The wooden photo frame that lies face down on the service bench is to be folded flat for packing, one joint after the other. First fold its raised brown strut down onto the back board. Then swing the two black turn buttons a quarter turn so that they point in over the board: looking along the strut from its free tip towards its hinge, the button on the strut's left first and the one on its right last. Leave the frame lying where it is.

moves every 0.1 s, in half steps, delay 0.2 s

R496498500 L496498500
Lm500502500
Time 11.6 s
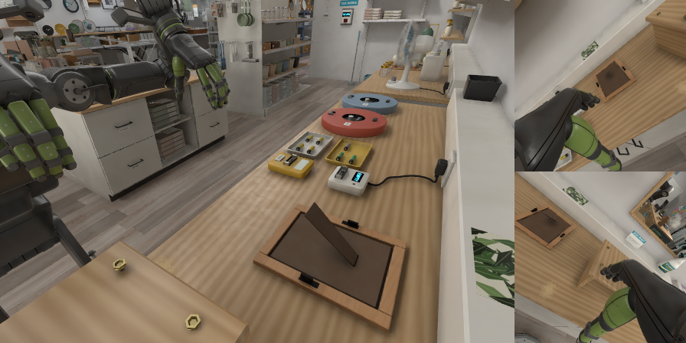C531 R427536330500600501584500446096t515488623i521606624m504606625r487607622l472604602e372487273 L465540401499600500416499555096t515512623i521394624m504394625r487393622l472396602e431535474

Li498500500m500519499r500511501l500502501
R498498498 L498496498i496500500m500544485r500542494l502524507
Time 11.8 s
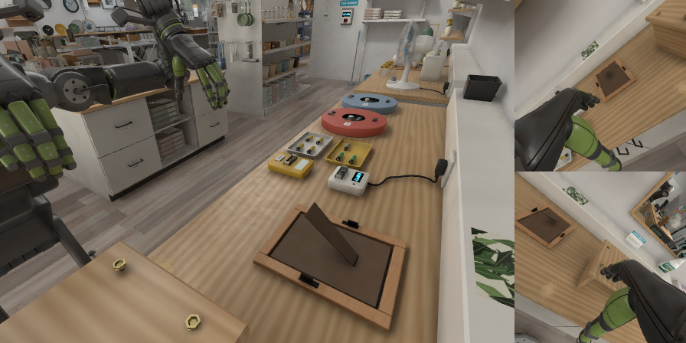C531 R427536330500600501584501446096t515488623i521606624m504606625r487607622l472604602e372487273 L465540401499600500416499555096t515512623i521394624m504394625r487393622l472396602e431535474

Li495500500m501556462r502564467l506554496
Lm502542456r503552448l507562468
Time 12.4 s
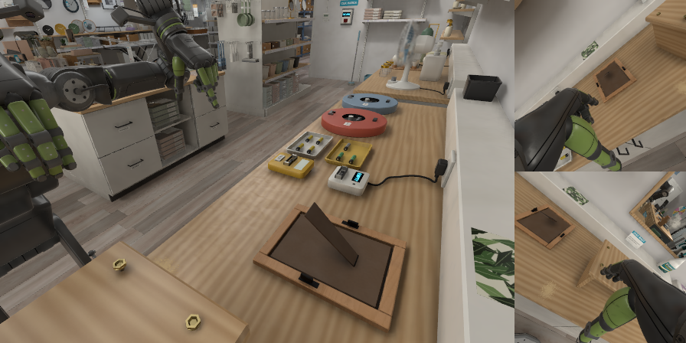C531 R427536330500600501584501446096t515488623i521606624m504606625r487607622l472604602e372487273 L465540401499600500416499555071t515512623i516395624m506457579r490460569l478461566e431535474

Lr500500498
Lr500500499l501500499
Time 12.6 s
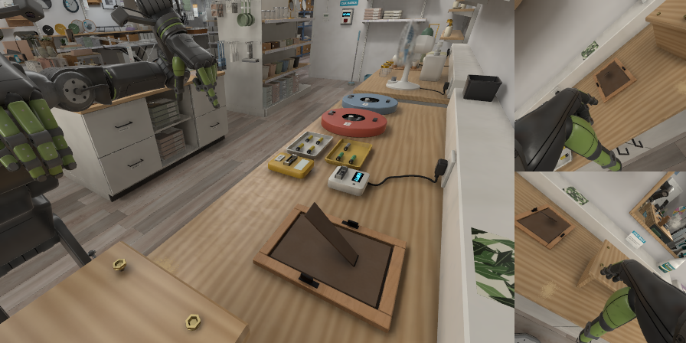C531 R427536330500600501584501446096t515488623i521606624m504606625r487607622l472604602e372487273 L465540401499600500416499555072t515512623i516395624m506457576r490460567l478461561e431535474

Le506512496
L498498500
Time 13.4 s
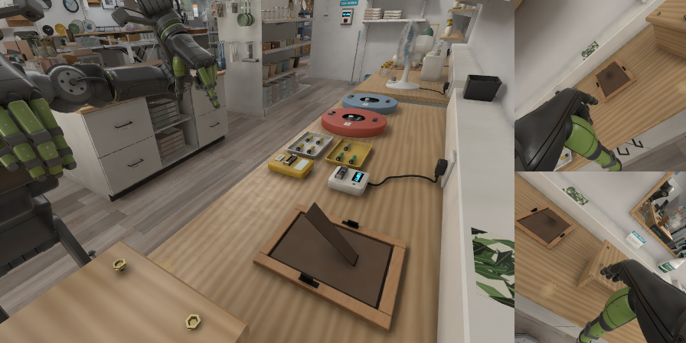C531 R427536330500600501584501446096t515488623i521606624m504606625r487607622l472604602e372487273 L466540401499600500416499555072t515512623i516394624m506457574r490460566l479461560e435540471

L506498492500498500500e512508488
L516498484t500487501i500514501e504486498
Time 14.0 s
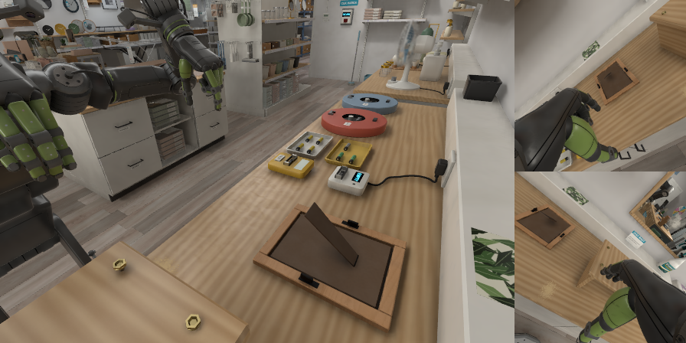C531 R427536330500600501584501446096t515488623i521606624m504606625r487607622l472604602e372487273 L471541397500600501416500554046t515497625i515414626m506457574r490460566l479461560e437538469

L575510442498496496500t500488500i500512500e549518435
L575514442498494496500t500490500i500511500
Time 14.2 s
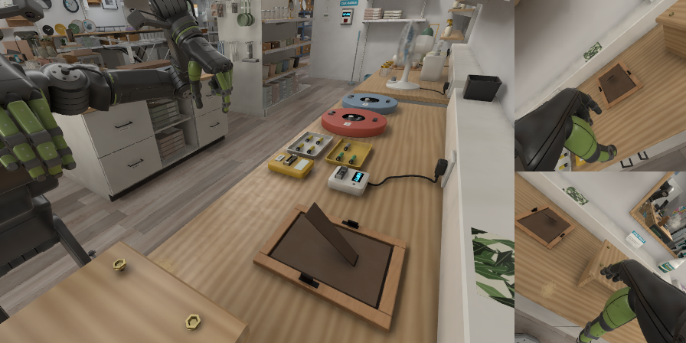C531 R427536330500600501584501446096t515488623i521606624m504606625r487607622l472604602e372487273 L480542390500600500415500552035t515490625i515423625m506457574r490460566l479461560e445542460

L575520442t500491500i500505500
L577522442498496496500t500491500i500504500
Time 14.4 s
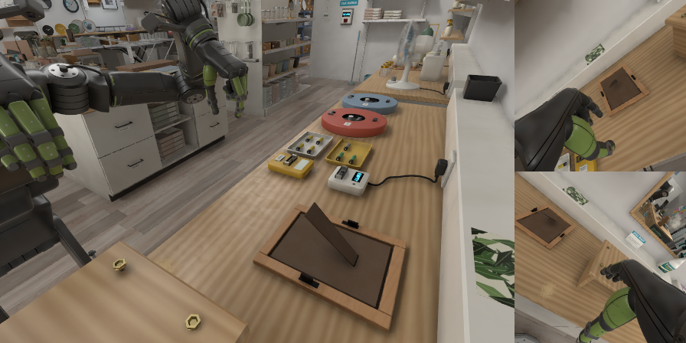C531 R427536330500600501584501446096t515488623i521606624m504606625r487607622l472604602e372487273 L486543385501600499414501551027t515484625i515428625m506457574r490460566l479461560e448543456

L577526444498494496500t500496499i500507499
L575530444498494496500t500499500i500502500
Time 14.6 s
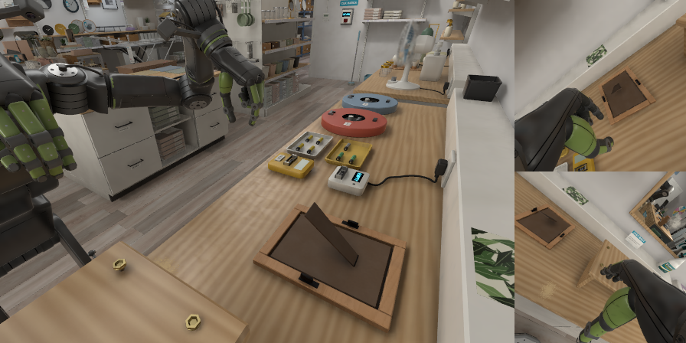C531 R427536330500600501584501446096t515488623i521606624m504606625r487607622l472604602e372487273 L495545379502600499414502550020t515479625i515432626m506457574r490460566l479461560e453545449

L575534444498494496500t501492498i501508498r500500499
L573538446498494496500t502477494i503520493m500500497r500500497l500500498
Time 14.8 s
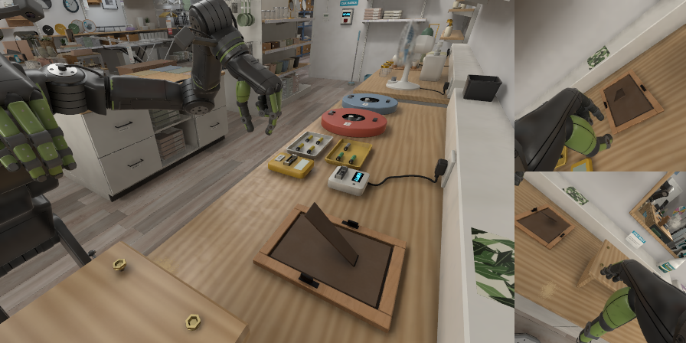C531 R427536330500600501584501446096t515488623i521606624m504606625r487607622l472604602e372487273 L506549371503600499412503548015t515476624i515436625m506457574r490460566l479461560e457548438

L571544448498494496500t500499500i500499500m500500501r500499500l500500499
L569550450496496496500t499505502i499491502m500500501r500500501l500500501
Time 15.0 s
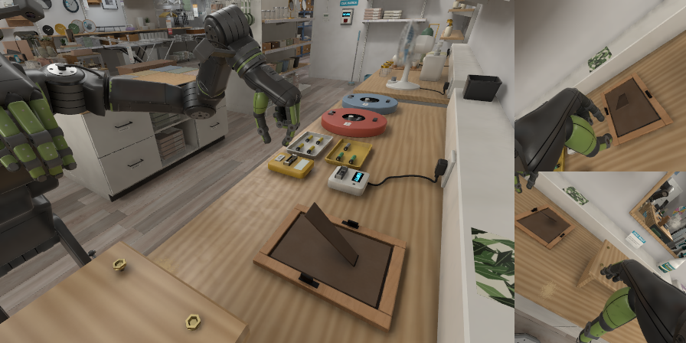C531 R427536330500600501584501446096t515488623i521606624m504606625r487607622l472604602e372487273 L514553365504600499411504546003t516468623i517443623m506457573r490460565l479461559e459549431

L567554451496496496500i498486504l500500501
L563558455498494496500
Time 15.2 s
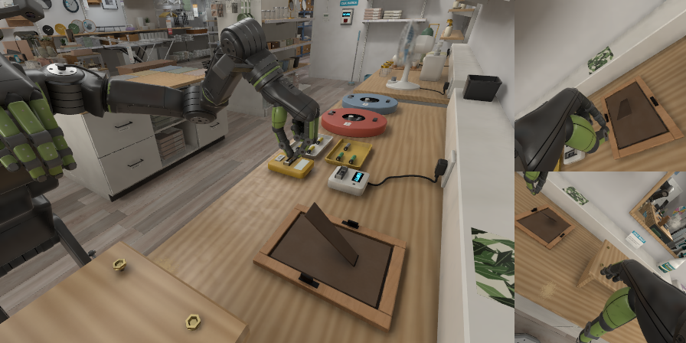C531 R427536330500600501584501446096t515488623i521606624m504606625r487607622l472604602e372487273 L522559359505600498411505545005t516469623i516440624m506457574r490460565l479461559e460551425

L557560459498494496500
L547558465498494496500
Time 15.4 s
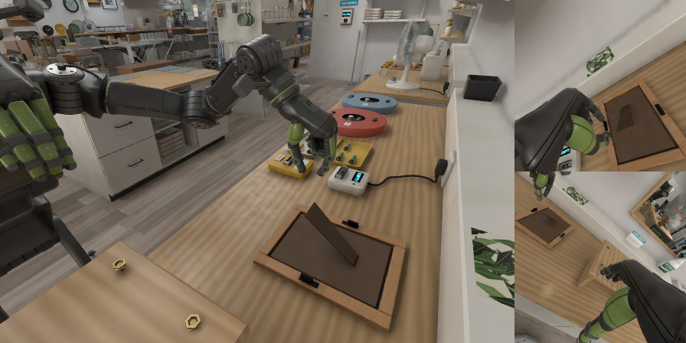C531 R427536330500600501584501446096t515488623i521606624m504606625r487607622l472604602e372487273 L527564355506600498410506544011t515472624i516435625m506457574r490460566l478461560e461551422

L537556473
L526546481498496498500
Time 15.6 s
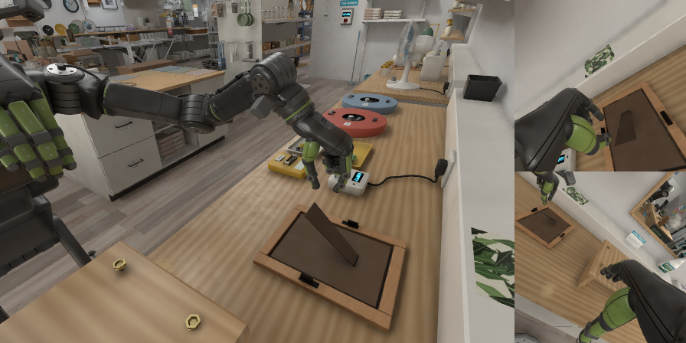C531 R427536330500600501584501446096t515488623i521606624m504606625r487607622l472604602e372487273 L535572349507600498409507542012t515473625i515434626m506457574r490460566l478461560e461553414

L520538486
L512526490498498498500
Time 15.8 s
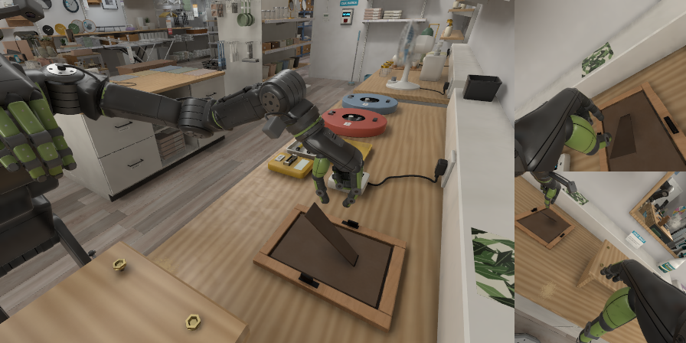C531 R427536330500600501584501446096t515488623i521606624m504606625r487607622l472604602e372487273 L537576347507600498409508541013t515473625i515434626m506457574r490460566l478461560e461554412

L506514494
L502504496
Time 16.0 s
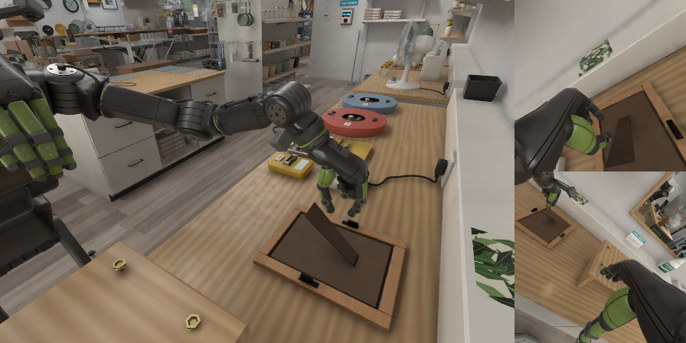C531 R427536330500600501584501446096t515488623i521606624m504606625r487607622l472604602e372487274 L540580346508600497409508540013t515473625i515434626m506457574r490460566l478461560e461555409

L498500498
hold
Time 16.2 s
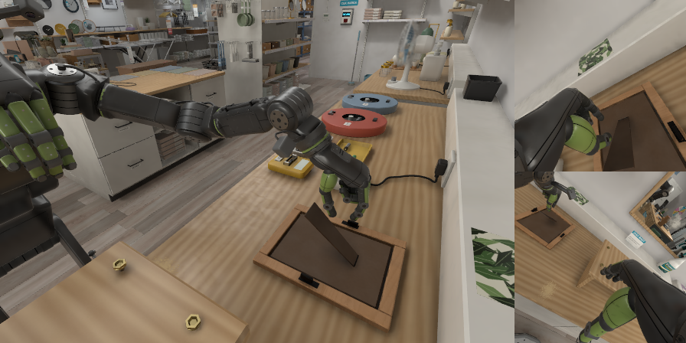C531 R427536330500600501584501446096t515488623i521606624m504606625r487607622l472604602e372486274 L541581345508600497409509540013t515473625i515434626m506457574r490460566l478461560e461555408

hold
hold
hold
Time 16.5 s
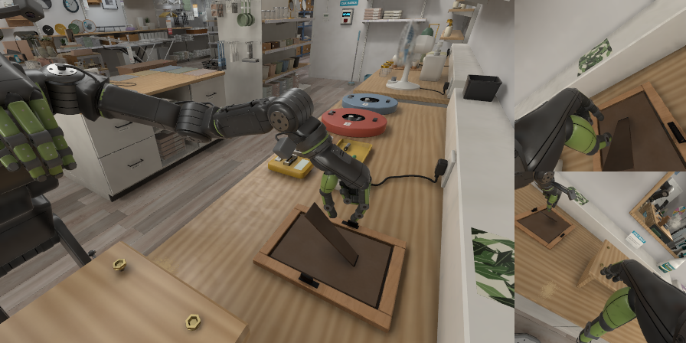C531 R427536330500600501584501446096t515488623i521606624m504606625r487607622l472604602e372487274 L541581345508600497409509540013t515473625i515434626m506457574r490460566l478461560e461555408

L496496500
L494494500
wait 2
L496498500
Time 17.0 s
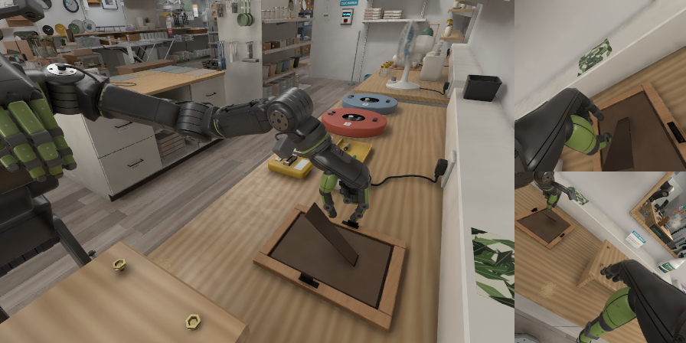C531 R427536330500600501584501446096t515488623i521606624m504606625r487607622l472604602e372487273 L540581345508600497409509540013t515473625i515434626m506457574r490460566l478461560e461555408

L488512502
L480524506
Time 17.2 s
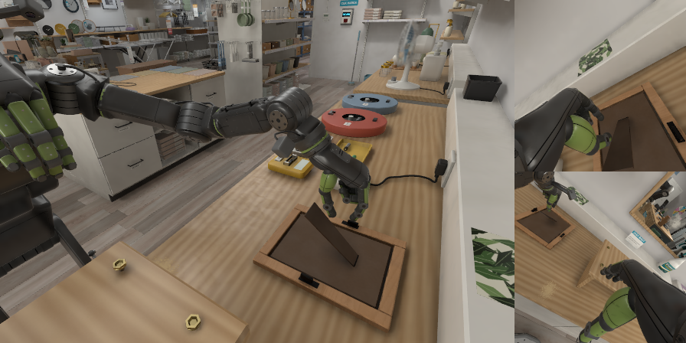C531 R427536330500600501584501446096t515488623i521606624m504606625r487607622l472604602e372487273 L540581345508600497409509540013t515473625i515434626m506457574r490460566l478461560e461555408

L476528511
L476528515
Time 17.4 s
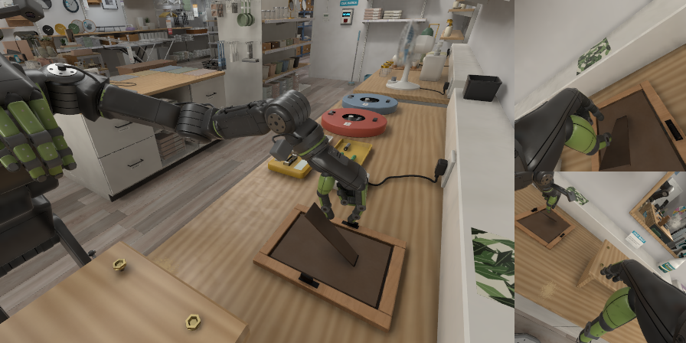C531 R427536330500600501584501446096t515488623i521606624m504606625r487607622l472604602e372487273 L538584346508600497409509540013t515473625i515434626m506457574r490460566l478461560e460558410

L476532513
L478536514
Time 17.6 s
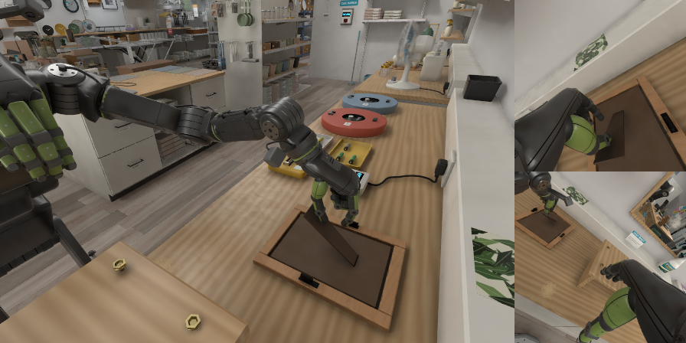C531 R427536330500600501584501446096t515488623i521606624m504606625r487607622l472604602e372487273 L536587347508600496409509540013t515473625i515434626m506457574r490460566l478461560e459561414

L480540512
L484540510
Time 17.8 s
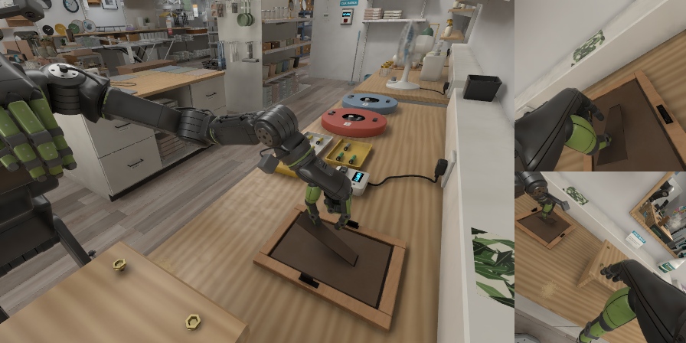C531 R427536330500600501584501446096t515488623i521606624m504606625r487607622l472604602e372487273 L534591349508600496409509540013t515473625i515434626m506457574r490460566l478461560e458562415

L488536506
L490530504
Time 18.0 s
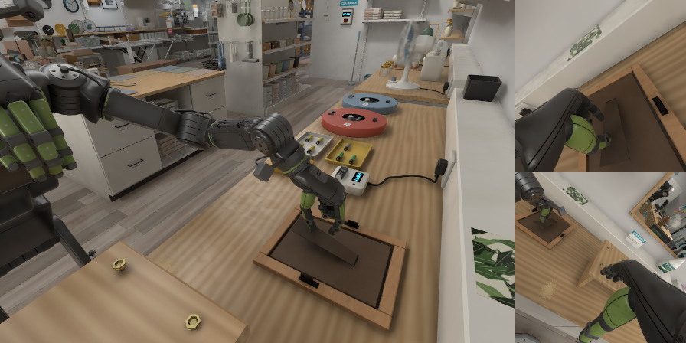C531 R427536330500600501584501446096t515488623i521606624m504606625r487607622l472604602e372487273 L532597350508600496409509540013t515473625i515434626m506457574r490460566l478461560e456566419

L494524502
L496520502
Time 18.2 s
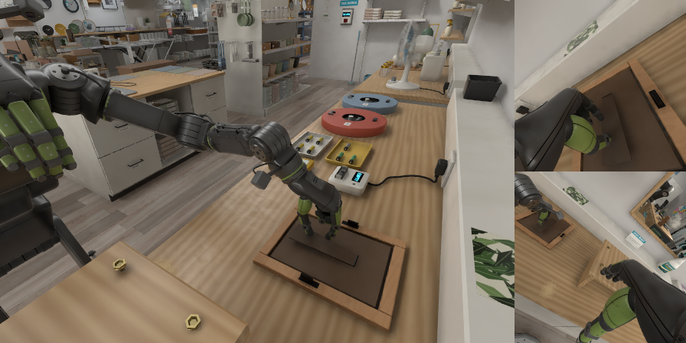C531 R427536330500600501584501446096t515488623i521606624m504606625r487607622l472604602e372487273 L531600351508600496409509540013t515473625i515434626m506457574r490460566l478461560e456567419

L496514500
hold
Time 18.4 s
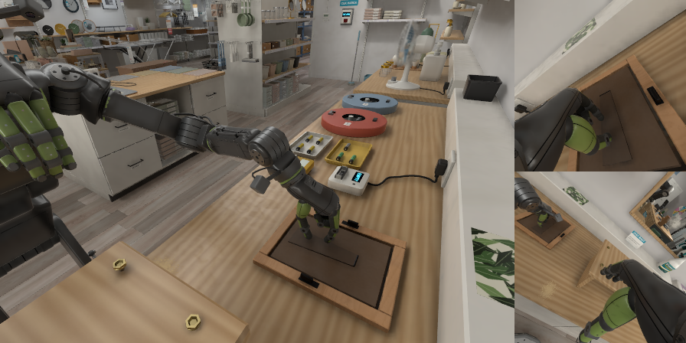C531 R427536330500600501584500446096t515488623i521606624m504606625r487607622l472604602e372487273 L531601351508600496409509540012t515473625i515434626m506457574r490460566l478461560e455568420

L498514500
hold
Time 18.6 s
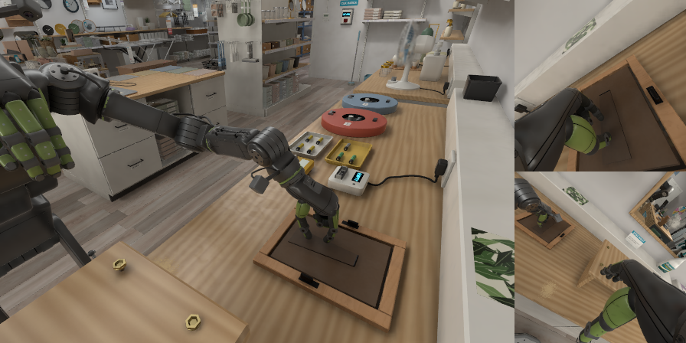C531 R427536330500600501584500446096t515488623i521606624m504606625r487607622l472604602e372487273 L531601351508600496409509540012t515472624i515434626m506457574r490460566l478461560e455568420

L498510500502500498500
L502494504506496498500
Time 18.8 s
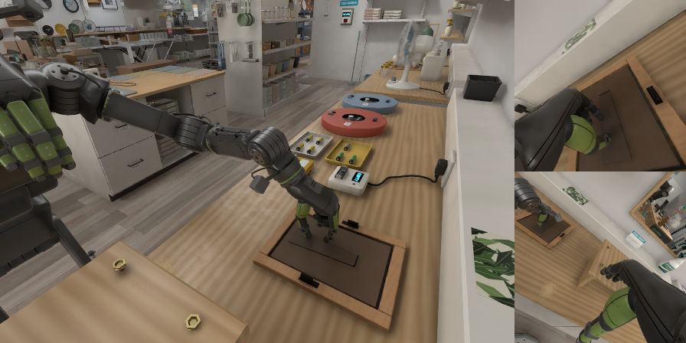C531 R427536330500600501584501446096t515488623i521606624m504606625r487607622l472604602e372487273 L531601351508600496409509540012t515472624i515434626m506457574r490460566l478461560e455568420

L512472510510492496500
L533456523512486494500
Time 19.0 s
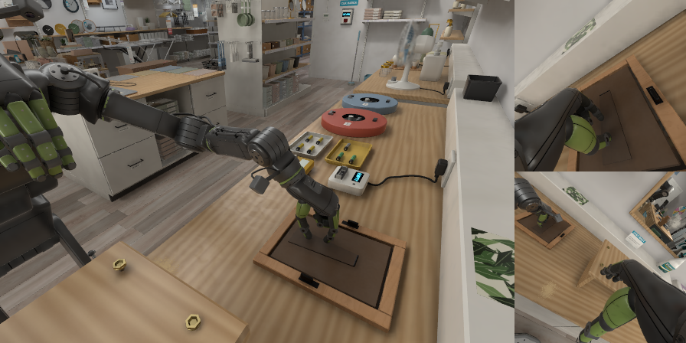C531 R427537330500600501584501446096t515488623i521606624m504606625r487607622l472604602e372487273 L531601351508600498408508539012t516473625i515434626m506457574r490460566l478461560e455568419

L549454537514482494500
L561472547516482494500
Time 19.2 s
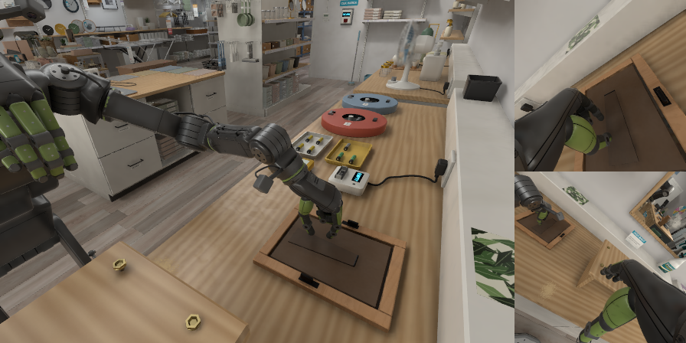C531 R427537330500600501584501446096t515488623i521606624m504606625r487607622l472604602e372487273 L535597354510599503407509535013t515473625i515434626m506457574r490460566l478461560e457565417

L565490549518484494500
L551504537514486494500
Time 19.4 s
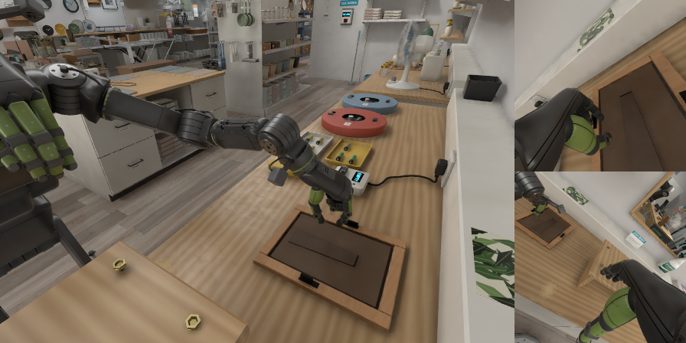C531 R427536330500600501584501446096t515488623i521606624m504606625r487607622l472604602e372487273 L542594359512599510405508529013t515473625i515434626m506457574r490460566l478461560e459561414

L533510525508490496500
L516508512506494498500
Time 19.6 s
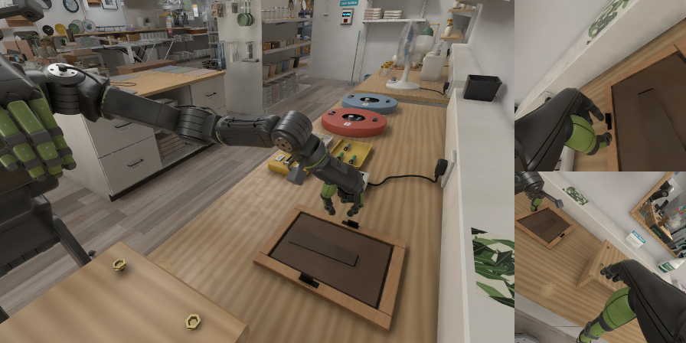C531 R427536330500600501584501446096t515488623i521606624m504606625r487607622l472604602e372487273 L549594364513598516403509524013t515473625i515434626m506457574r490460566l478461560e460559410

L502500504502498498500
hold
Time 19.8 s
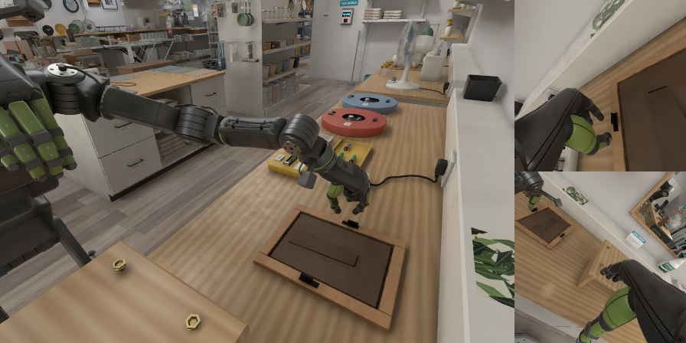C531 R427536330500600501584501446096t515488623i521606624m504606625r487607622l472604602e372487273 L551595366513598518403508522013t515473625i515434626m506457574r490460566l478461560e460558409

hold
L500514504
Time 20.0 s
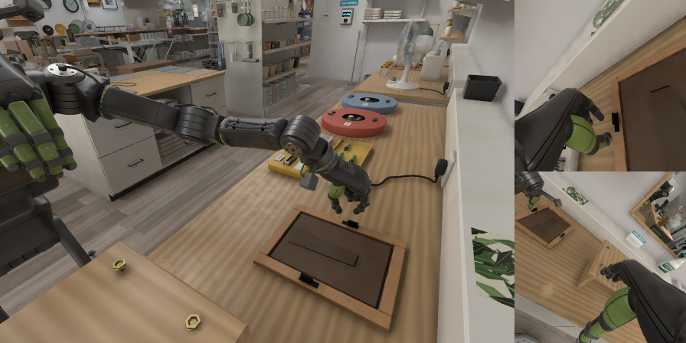C531 R427536330500600501584501446096t515488623i521606624m504606625r487607622l472604602e372487273 L551595366513597518403509522013t515473625i515434626m506457574r490460566l478461560e460558408

L500532506500502500500
L498538502502508498500
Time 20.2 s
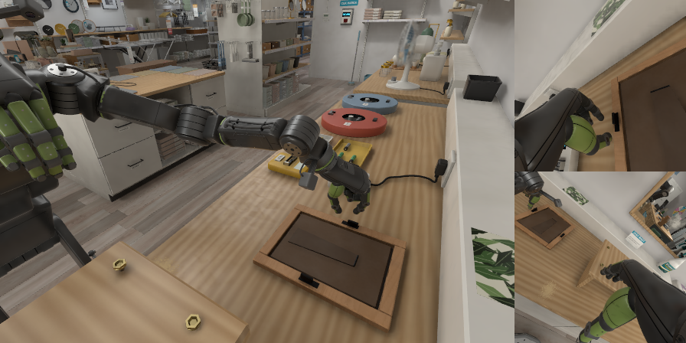C531 R427536330500600501584501446096t515488623i521606624m504606625r487607622l472604602e372487273 L552597366513597518403509522013t515473625i515434626m506457574r490460566l478461560e460558409

L498530498502514498500
L494522498504522498500
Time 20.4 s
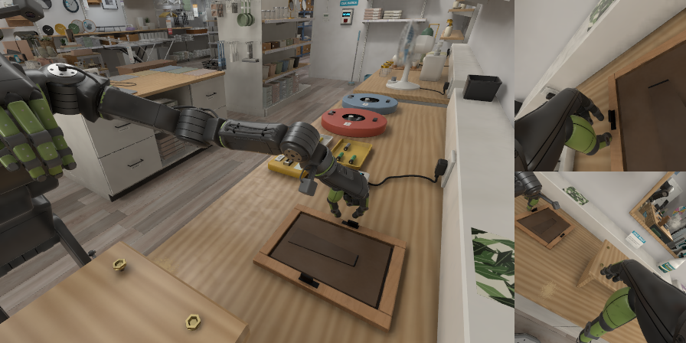C531 R427536330500600501584501446096t515488623i521606624m504606625r487607622l472604602e372487273 L552600367513597518403509523013t515473625i515434626m506457574r490460566l478461560e459559409

L494520500506532498500t502499500
L496520500506536498500t503500500
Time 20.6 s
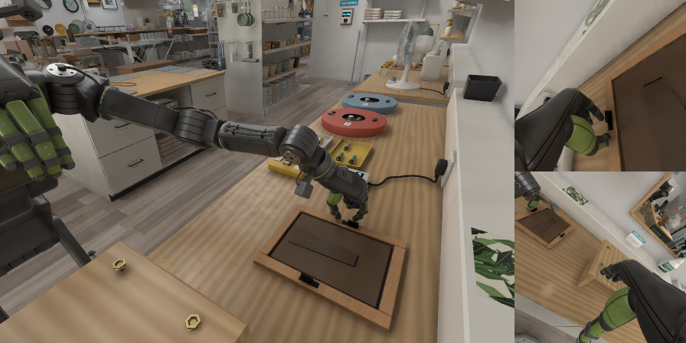C531 R426536330500600501584500446096t515488623i521606624m504606625r487607622l472604602e372487273 L552601366516597518405510530013t513473624i515434626m506457574r490460566l478461560e459560409

L496518500506536498500
L494518498506536496500t503502501
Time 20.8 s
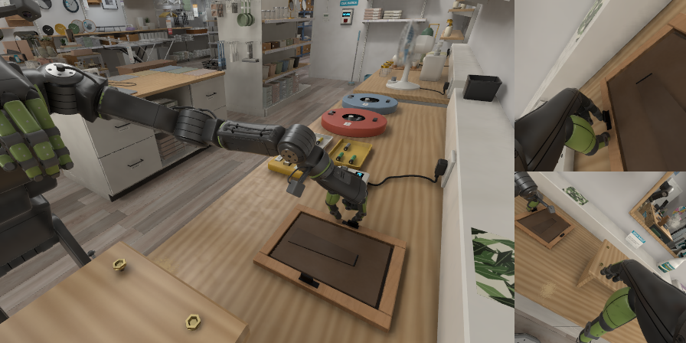C531 R426536330500600501584500446096t515488623i521606624m504606625r487607622l472604602e372487273 L551601365519596518411510545010t513471624i515434626m506457574r490460566l478461560e459561412

L492518496504538496500
L490518494504538496500t502504502
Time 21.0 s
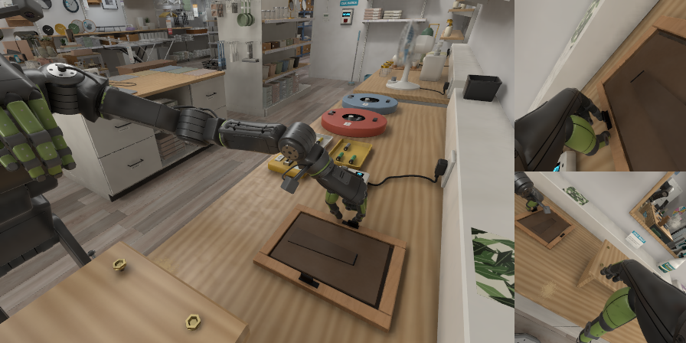C531 R427536330500600501584501446096t515488623i521606624m504606625r487607622l472604602e372487273 L551601365523596517418510556010t515470623i515434626m506457574r490460566l478461560e459561414

L490518494504538496500e498502520
L488518494504538496500t502506502
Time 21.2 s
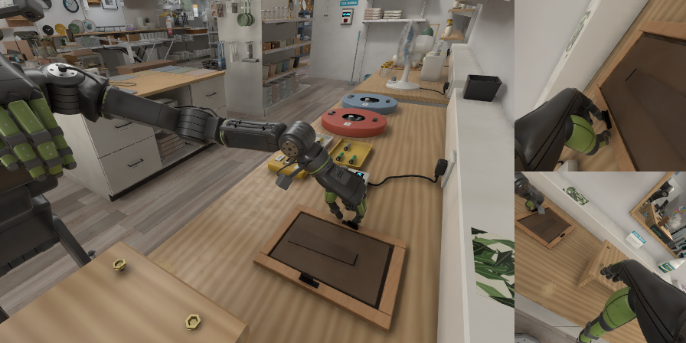C531 R427536330500600501584500446096t515488623i521606624m504606625r487607622l472604602e372487273 L551601365527595515426510567010t515469623i515433626m506456574r490460566l478461560e458561416

L488518496504538496500i501501499
L488518496504538494500t503507501
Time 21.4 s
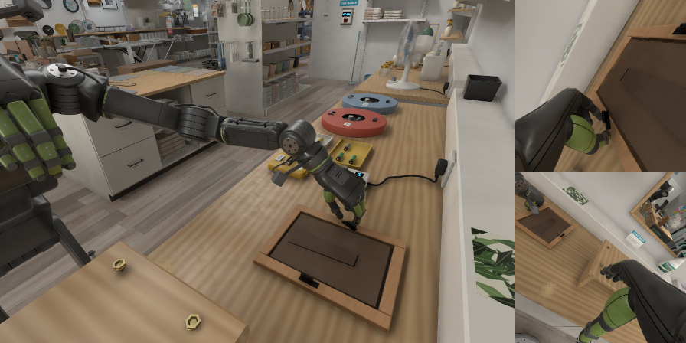C531 R427536330500600501584501446096t515488623i521606624m504606625r487607622l472604602e372487273 L550601364530594513437510577010t515470624i515433626m506456574r490460566l478461560e459560418

L486518496502538494500i501502499
L486516496502538496500t503508502
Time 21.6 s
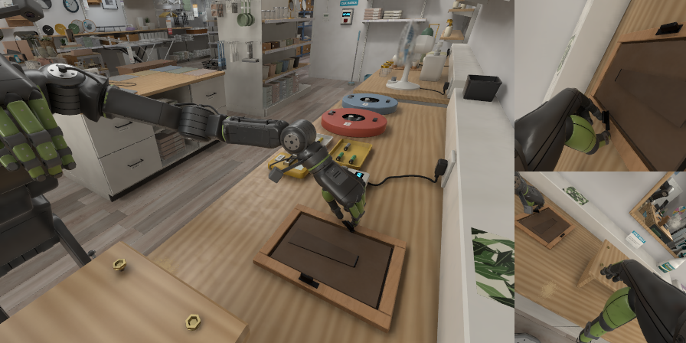C531 R427536330500600501584501446096t515488623i521606624m504606625r487607622l472604602e372487273 L550601364534594510448510585010t514470624i515433625m506456574r490460566l478461560e459560419

L486516498502540496500
L484518498502540496500t502500500i501503499m500500499r500500499
